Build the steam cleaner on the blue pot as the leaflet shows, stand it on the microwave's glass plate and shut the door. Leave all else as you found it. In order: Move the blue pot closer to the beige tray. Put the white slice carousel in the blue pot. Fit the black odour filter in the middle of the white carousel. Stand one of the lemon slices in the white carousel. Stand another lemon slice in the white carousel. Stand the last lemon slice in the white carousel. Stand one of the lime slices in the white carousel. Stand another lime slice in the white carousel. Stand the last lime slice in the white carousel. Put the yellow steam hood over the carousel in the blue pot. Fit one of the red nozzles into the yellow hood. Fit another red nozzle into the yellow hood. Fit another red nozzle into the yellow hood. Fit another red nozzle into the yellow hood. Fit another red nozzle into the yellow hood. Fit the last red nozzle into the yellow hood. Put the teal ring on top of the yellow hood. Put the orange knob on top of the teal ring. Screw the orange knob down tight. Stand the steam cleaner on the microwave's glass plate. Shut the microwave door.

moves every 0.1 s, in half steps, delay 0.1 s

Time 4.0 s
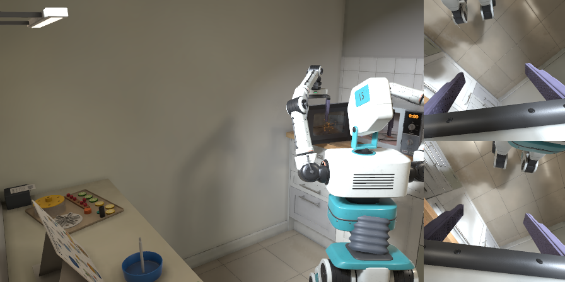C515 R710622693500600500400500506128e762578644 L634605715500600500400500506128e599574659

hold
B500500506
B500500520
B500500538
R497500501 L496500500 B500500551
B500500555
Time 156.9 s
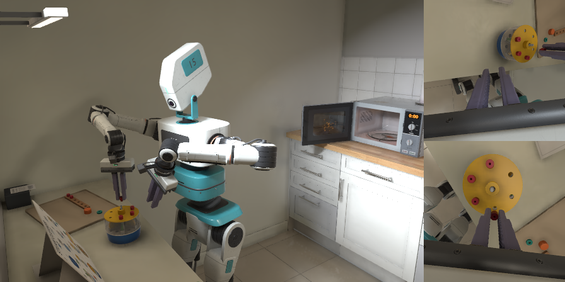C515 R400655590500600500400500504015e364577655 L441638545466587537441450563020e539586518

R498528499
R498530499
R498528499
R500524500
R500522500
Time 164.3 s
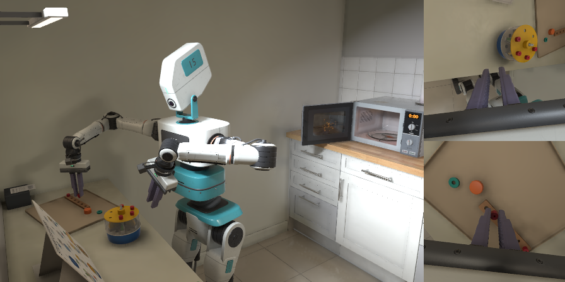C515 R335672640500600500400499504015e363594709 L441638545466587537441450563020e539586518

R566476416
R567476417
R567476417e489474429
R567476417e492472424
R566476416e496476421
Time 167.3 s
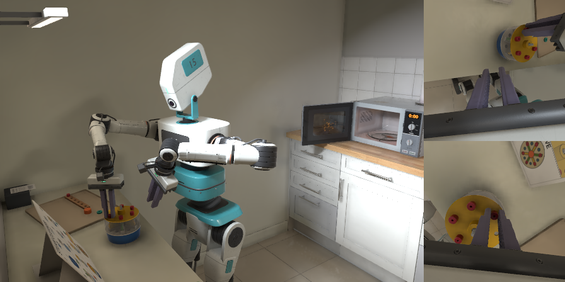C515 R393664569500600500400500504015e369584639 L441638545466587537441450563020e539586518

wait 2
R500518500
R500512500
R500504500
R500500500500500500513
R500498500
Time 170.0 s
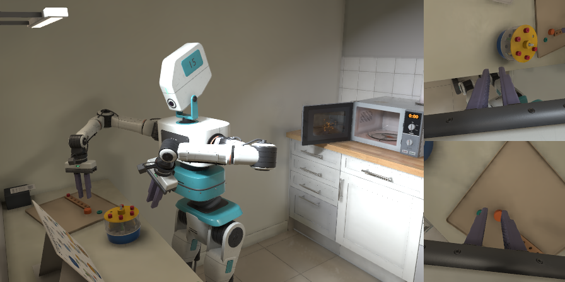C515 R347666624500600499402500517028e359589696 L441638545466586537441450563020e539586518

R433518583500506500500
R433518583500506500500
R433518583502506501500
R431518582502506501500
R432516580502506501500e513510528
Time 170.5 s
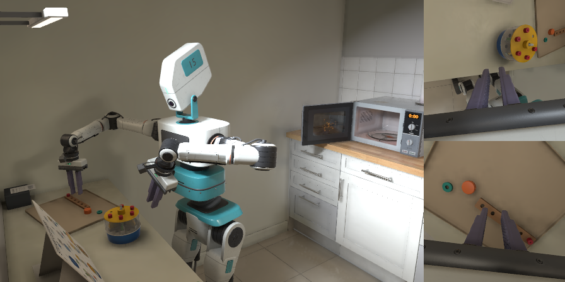C515 R328671647500600499403501523028e364596712 L441638545466586537441450563020e539586518

R434516581502506501500e512504522
R434518581
R433518583500506500500
R436518578
R458522551501504503500
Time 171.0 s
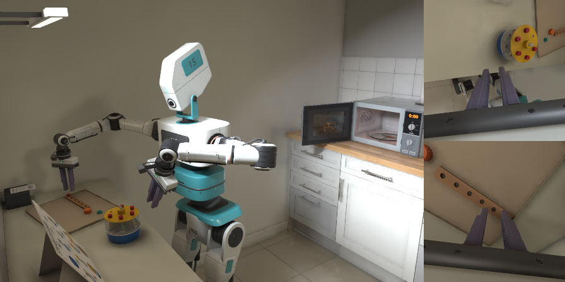C515 R309676670501600499404501528028e366598717 L441638545466587537441450563020e539586518

R480524523
R493516507
hold
hold
hold
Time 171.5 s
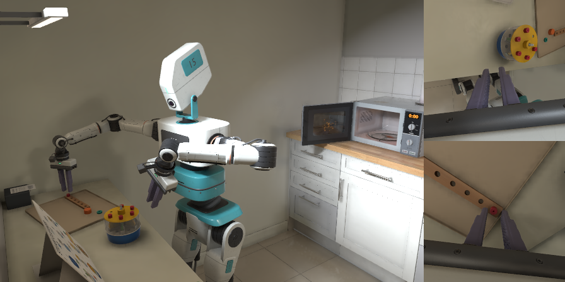C515 R305680675500600500404500529028e366599717 L441638545466587537441450563020e539586518

hold
R501508498
R502518497
R502524497
R501526498
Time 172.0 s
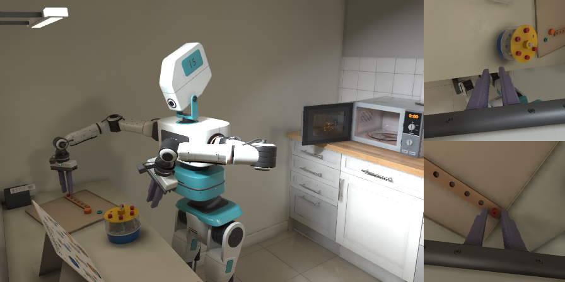C515 R305683675500600500404500529028e366600717 L441638545466587537441450563020e539586518

R500522500
R500514500
hold
hold
R499500502500500500471
hold
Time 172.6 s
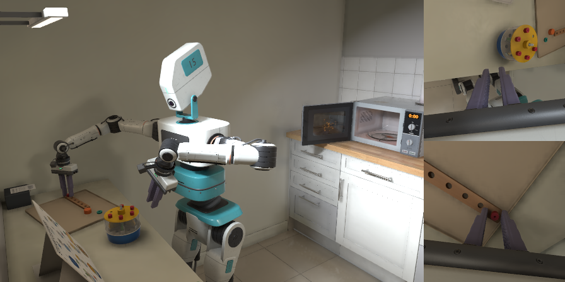C515 R305687675500600500404500529028e365601716 L441638545466587537441450563020e539586518

hold
hold
hold
hold
R500498500
R500484500
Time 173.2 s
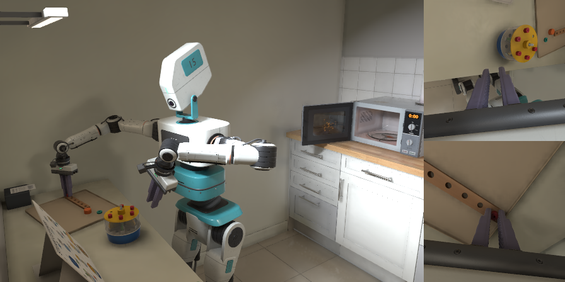C515 R305687675500600500404500529015e365601716 L441638545466587537441450563020e539586518

R503470495
R523462475
R544462450
R559468433e502488501
R567472424e497484493
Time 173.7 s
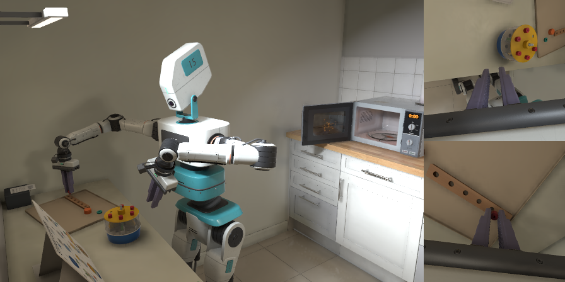C515 R312678667499600500404499529015e367600718 L441638545466587537441450563020e539586518

R571476422
R571478422
R570476421
R570474421
R571476419e482480458
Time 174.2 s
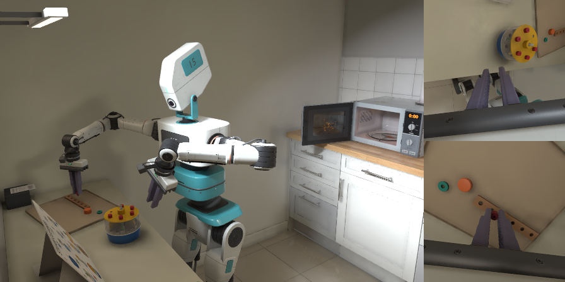C515 R332671646499600500404499529015e365596714 L441638545466587537441450563020e539586518

R572476420e482474450
R571476422e482476446
R570476421e484476440
R571478422e486474434
R570476421
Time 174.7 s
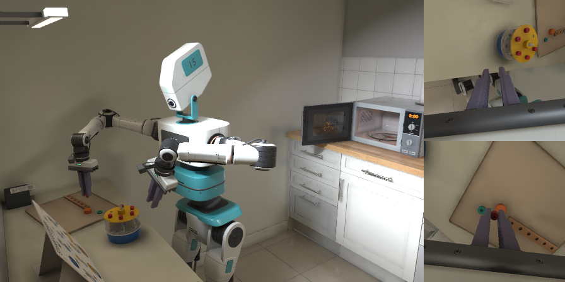C515 R352665624499600500404499529015e360589700 L441638545466587537441450563020e539586518

R570476421
R571476422
R572476420
R571476419e508472413
R570476421e516472413
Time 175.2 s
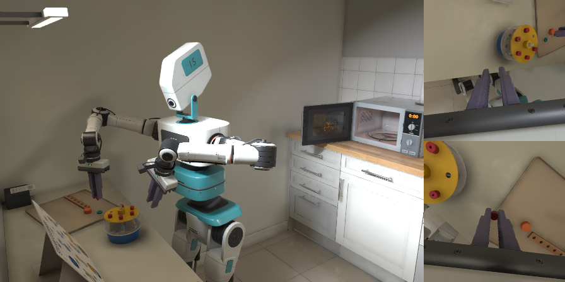C515 R372658602500600500404500529015e358583678 L441638545466587537441450563020e539586518

R569474423e520478413
R567476424e525480416
R561484430
R540500457
R515514484
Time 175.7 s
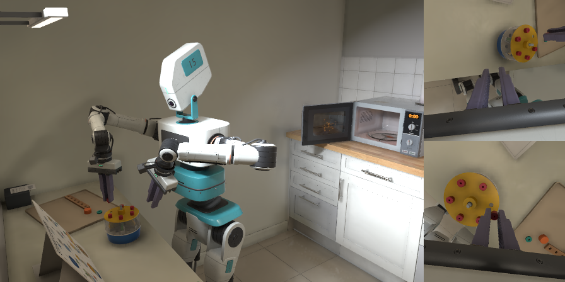C515 R390652582500600500404499529015e365577654 L441638545466587537441450563020e539586518

hold
hold
hold
hold
R497512501
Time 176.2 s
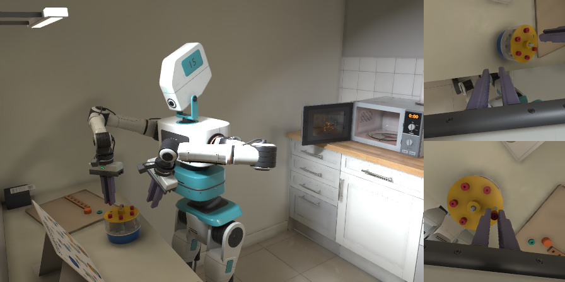C515 R391654581500600500404500529015e365577651 L441638545466587537441450563020e539586518

R497524501
R497530501
R498530499
R498526499
R500524500
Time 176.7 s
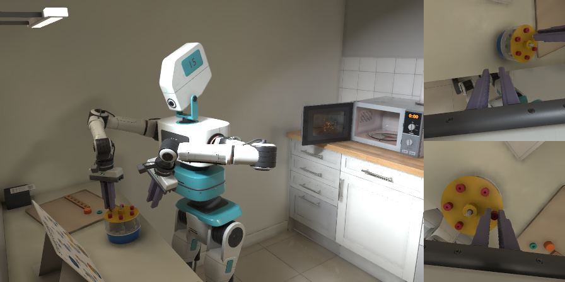C515 R390661581500600500404500529015e365580651 L441638545466587537441450563020e539586518

R500522500
R500524500
R500528500
R499532502
hold
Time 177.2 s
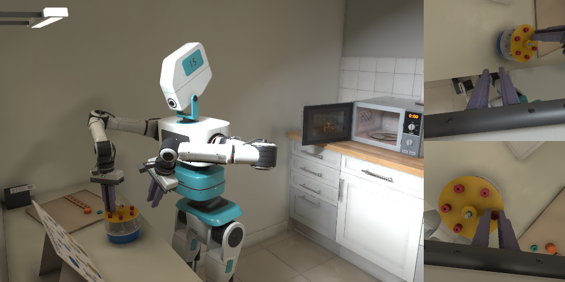C515 R390663581499600499404500529015e364582650 L441638545466587537441450564020e539586518

hold
hold
R500518500
R500512500
R500506500
R500502500501500498514
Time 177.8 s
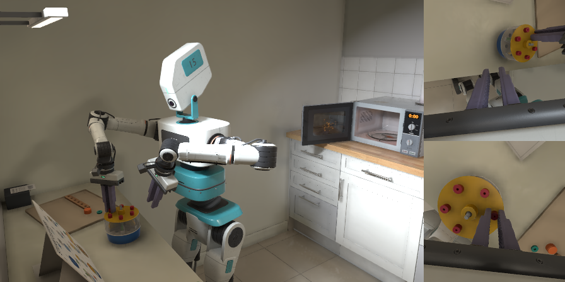C515 R390664581500600500404500529015e364582650 L441638545466587537441450563020e539586518

R500500500
hold
hold
hold
hold
hold
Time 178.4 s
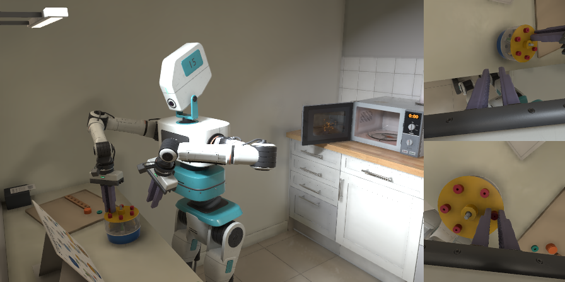C515 R390664581500600500404500529025e364582650 L441638545466587537441450563020e539586518

hold
R500498500
R500486500
R498472503
R490464515500498500500
R481466530500494500508
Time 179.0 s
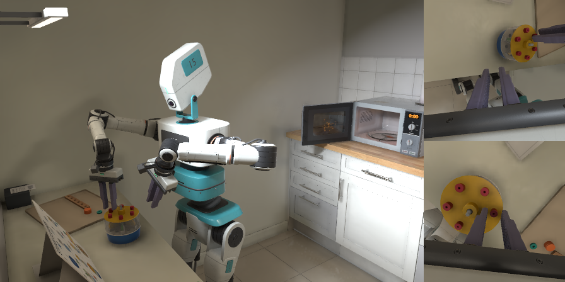C515 R390660582500600500404500529029e364581651 L441638545466587537441450563020e539586518

R467488555500492500500
R454514575500490500500e478508579
R450534582500488500500e479516589
R450544582500488500500e484524585
R451548580502488501500
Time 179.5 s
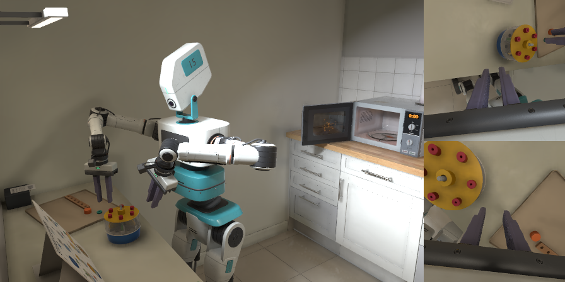C515 R379661599500600499402500520037e359581669 L441638545466586537441450563020e539586518

R452548579502488501500
R452548579502488501500
R452548579500488500500
R452548579500488500500
R457546575503488499500
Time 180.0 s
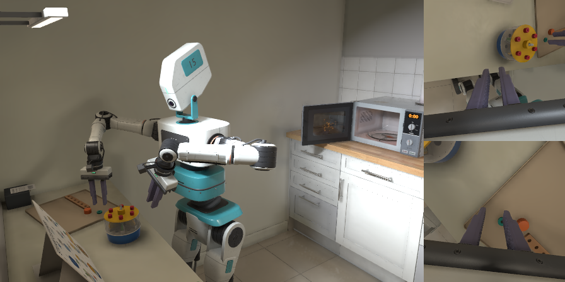C515 R365675621500600499400500508037e358591693 L441638545466586537441450563020e539586518

R470540550502492501500
R486534522
R497518505
hold
hold
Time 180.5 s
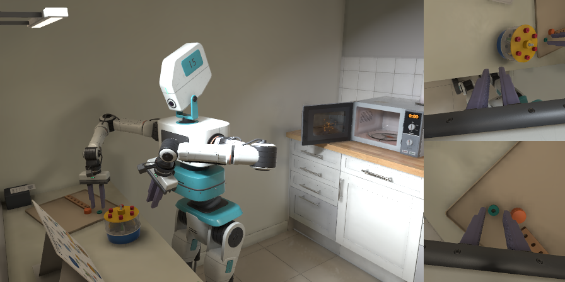C515 R360683630500600500400500504037e360596703 L441638545466587537441450563020e539586518

R498500499
R498502499e499492497
R501508498
R503516499
R502524501
R502526501
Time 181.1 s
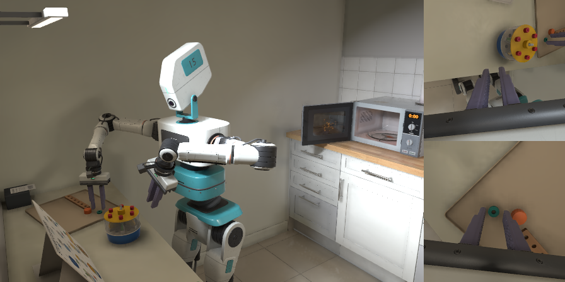C515 R360685630500600500400500504037e360596702 L441638545466587537441450563020e539586518

R501520498
R500514500
hold
hold
R500500500500500500497
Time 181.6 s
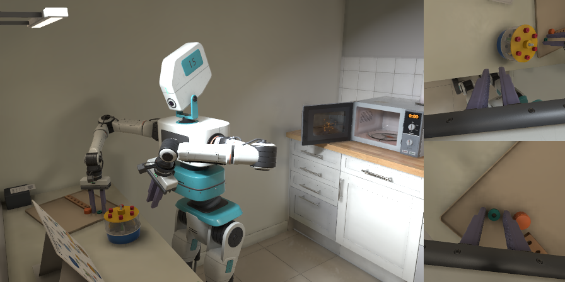C515 R360690630500600500400500504037e359597701 L441638545466587537441450563020e539586518

hold
hold
R500500500500500500497
hold
R501500498500500500497
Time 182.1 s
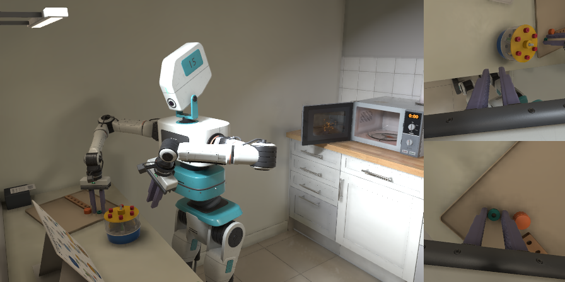C515 R360690630500600500400500504031e359597701 L441638545466587537441450563020e539586518

hold
R500500500500500500497
hold
R500500500500500500497
hold
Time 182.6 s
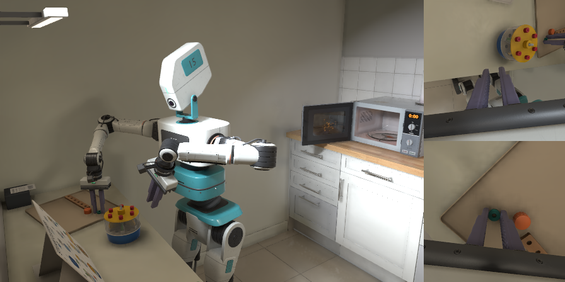C515 R360690630500600500400500504023e359597701 L441638545466587537441450563020e539586518

hold
R500496500
R500482500
R502466497
R516452482500496500500
R532442461500492500500
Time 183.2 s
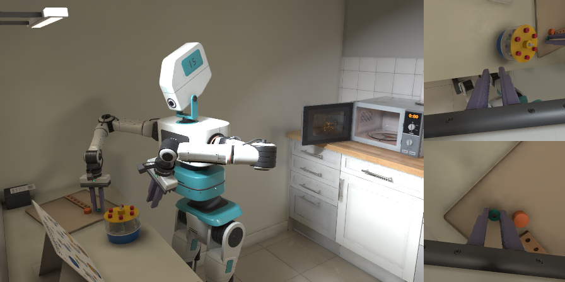C515 R360686630500600500400500504024e360596702 L441638545466587537441450563020e539586518

R548442443501488498500
R558444432501484498500e490462427
R560444429500484500500e495458419
R561444427500486500500
R561446427500484500500
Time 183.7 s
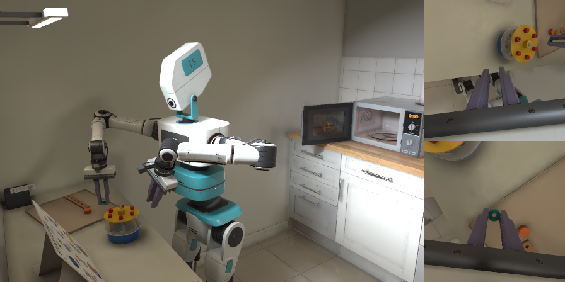C515 R373670614500600500400500492024e358587686 L441638545466587537441450563020e539586518

R561446427498484499500
R562448426498486499500
R562452426500484500500e523468412
R564458422500484500500e529468414
R561466427499486497500
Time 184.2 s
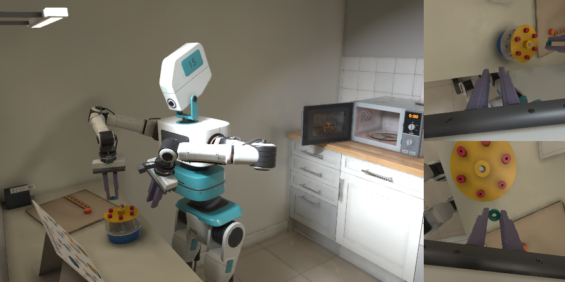C515 R391655594499600500403499477024e361579662 L441638545466587537441450563020e539586518

R540490452499490497500
R517510478498494499500
R504512493
hold
hold
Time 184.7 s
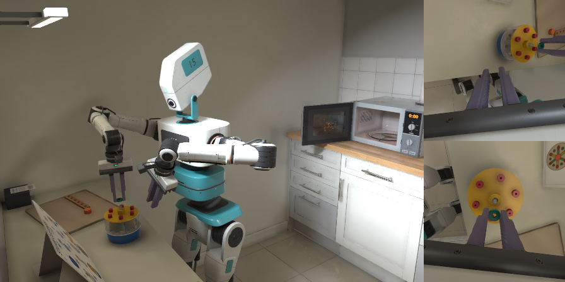C515 R400653583500600500405500469024e366577649 L441638545466587537441450563020e539586518

hold
R503500488
R508502477
R512504474
R509508479
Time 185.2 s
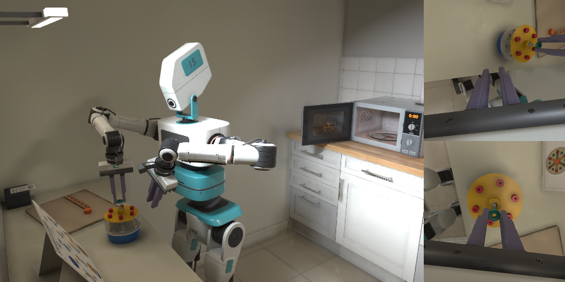C515 R401653580500600500405500469024e367577647 L441638545466587537441450563020e539586518

R505512489
R502518497
R501520498
R500518500
R500514500
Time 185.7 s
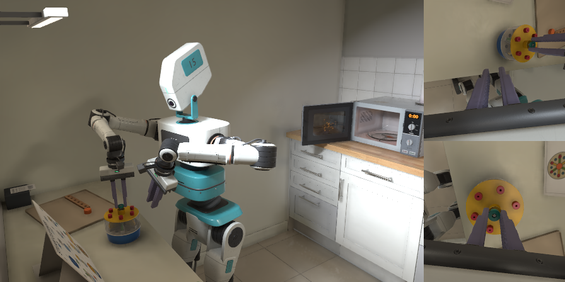C515 R403657577500600500405500469024e368579644 L441638545466587537441450563020e539586518

R498510499
R500506500
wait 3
R500502500500500500513
hold
hold
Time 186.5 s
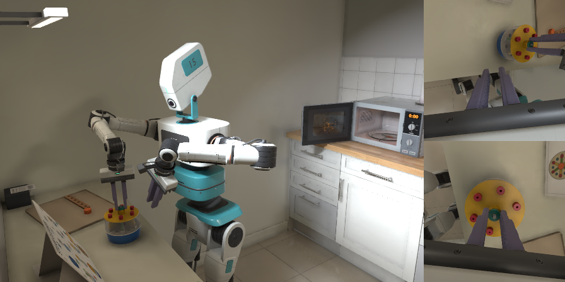C515 R402659577500600500405500469024e368580643 L441638545466587537441450563020e539586518

hold
hold
hold
R500490500
R500474500
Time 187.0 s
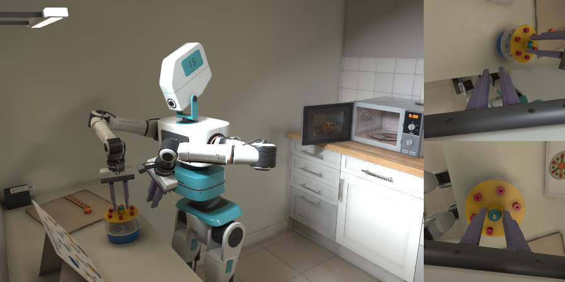C515 R403659577500600500405500469037e368580643 L441638545466587537441450563020e539586518

R490466508500498500500
R475470524500494500500
R456486543500490500509
R437508562500486500500e470506573
R426526571500484500500
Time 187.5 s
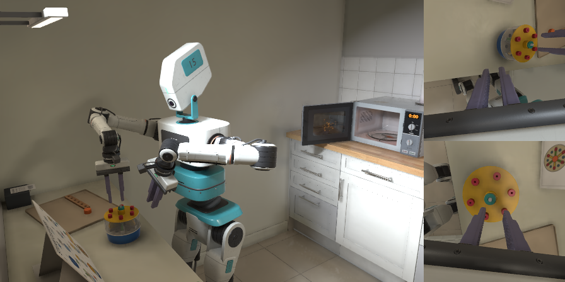C515 R395653584500600499407500464037e365578651 L441638545466586537441450563020e539586518

R425534573502484501500
R427538572502484501500
R427538570502484501500
R426540571502484501500
R426542571500484500500e497528579
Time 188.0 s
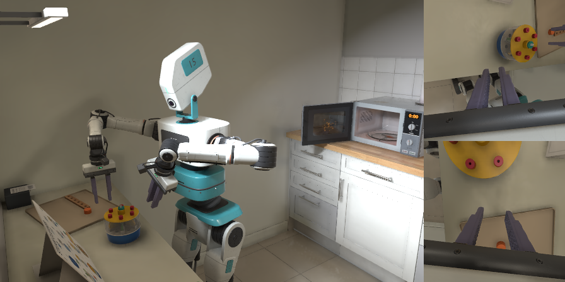C515 R374663604500600500414500449046e358585675 L441638545466586537441450563020e539586518

R427542570500484500500e502524578
R427540570502484501500e506526573
R426542571502484501500e509526568
R429542571502484501500e512522560
R439540558500486500500
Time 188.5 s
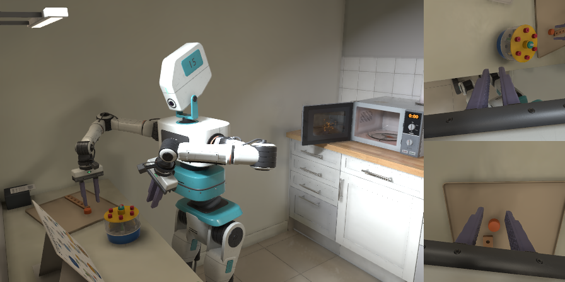C515 R354675624501600500423500437046e358593696 L441638545466586537441450563020e539586518

R457542541500492500500
R476532523501496503500
R491514511
R499502502
R501500498500500500500
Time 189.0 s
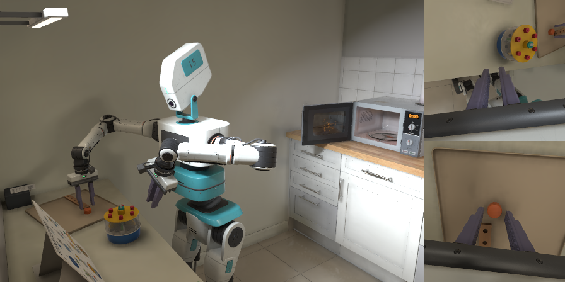C515 R345683632500600500427500432046e360597704 L441638545466587537441450563020e539586518

hold
hold
R501508498
R502516497
R502522497
R500526500
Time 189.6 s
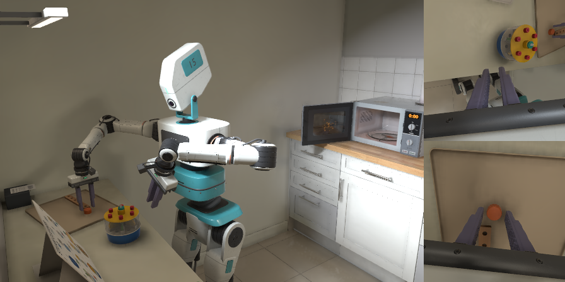C515 R346685631500600500427500432046e360598703 L441638545466587537441450563020e539586518

R500522500
R500514500
R500506500
hold
R500500500500500500494
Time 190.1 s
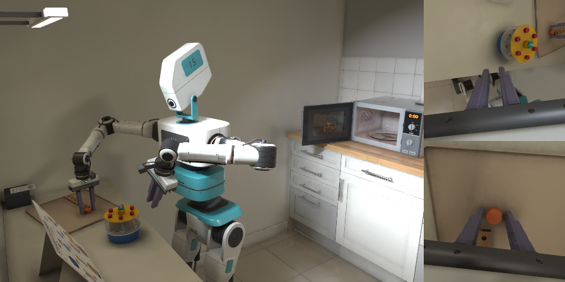C515 R346689631500600500427500432046e359599702 L441638545466587537441450563020e539586518

hold
hold
R500500500500500500494
hold
R500500500500500500494
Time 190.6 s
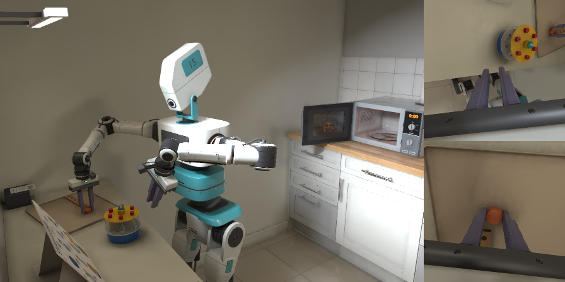C515 R346689631500600500427500432034e359599702 L441638545466587537441450563020e539586518

hold
hold
R501496498
R501482498500500500494
R502466497500498500500
R516454482500492500500
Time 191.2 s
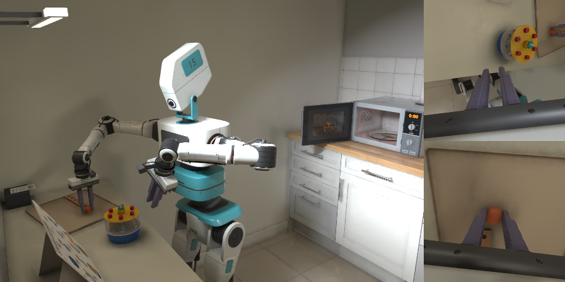C515 R346686631500600500427500432032e359599702 L441638545466587537441450563020e539586518

R536446462500486500500
R553448444501480498500e490470453
R563452431501474498500
R568454427500472500500
R568454427500472500500
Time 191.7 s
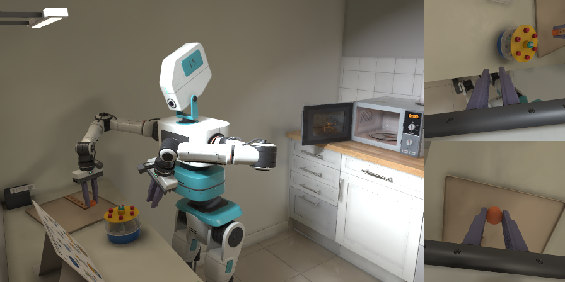C515 R359673617500600500441500420032e358593693 L441638545466587537441450563020e539586518

R566452426500474500500
R568452427498474499500
R568454427498472499500e509468423
R567454429500472500500
R566454426500474500500
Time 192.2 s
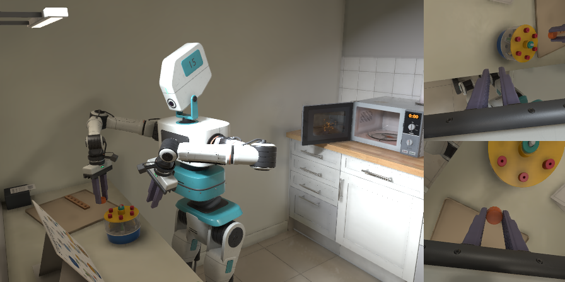C515 R378659597500600500464500407032e358585672 L441638545466587537441450563020e539586518

R566458426498474499500
R564464430498474499500
R559472438498476499500
R536496462500484500500
R514516485
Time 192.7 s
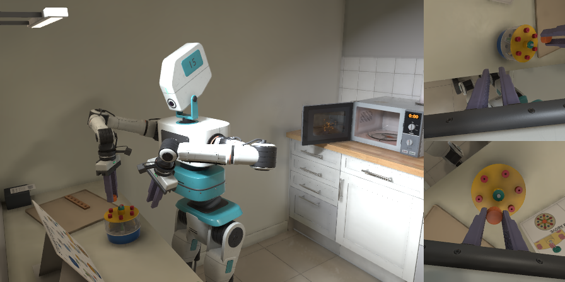C515 R395650579500600500487500401032e365580649 L441638545466587537441450563020e539586518

R499516497e499500502
R497506501498500499500
hold
hold
R513502499
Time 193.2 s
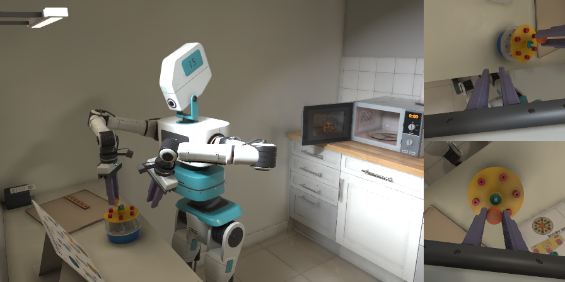C515 R396652578500600500488500401032e366580647 L441638545466587537441450563020e539586518

R523502498
R528504497
R528506497
R520508499
R510510499
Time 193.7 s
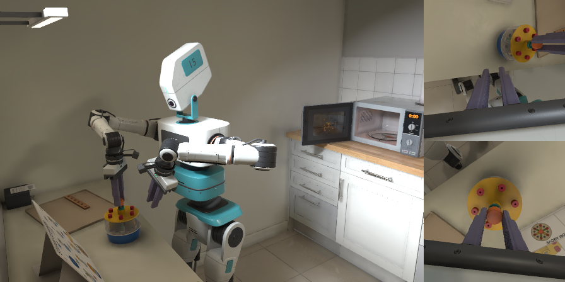C515 R402653578500600500488500401032e367580644 L441638545466587537441450563020e539586518

R504512500
R500510500
hold
hold
hold
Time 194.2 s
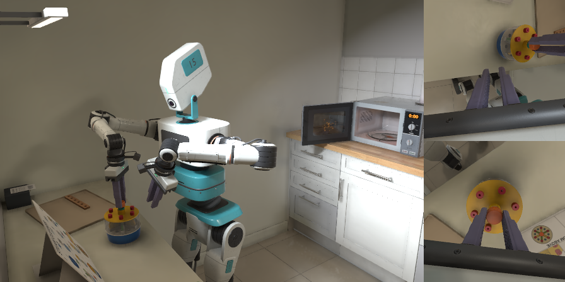C515 R403655578500600500488500401032e368581644 L441638545466587537441450563020e539586518

R500502500500522500500 L498500499498490496500
R500502500500546500500 L498502496495478492500
R500504500500572500500 L498502496493464486500
R500504500500592500500 L498502496493452481500
R499504502500602500500e508476503 L498502496491448480500
